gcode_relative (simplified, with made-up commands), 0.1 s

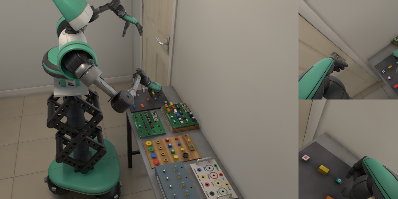R 501 -34 41, 5 1 -100, 100 0 5, 12, tips 15 28 124, 15 66 126, 7 43 74, -10 40 66, -21 39 60. L 400 201 390, 0 0 -100, -100 0 0, 96, tips 15 12 123, 21 -106 124, 4 -106 125, -13 -107 122, -28 -104 102. Base. Camera 30 -1479 1119, 23 77 -59, 96 -27 2

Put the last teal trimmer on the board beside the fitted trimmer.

T1 G91 G1 X1.4 Y1.9 Z-3.3 A-0.2 B0.0 C0.0 S12.2
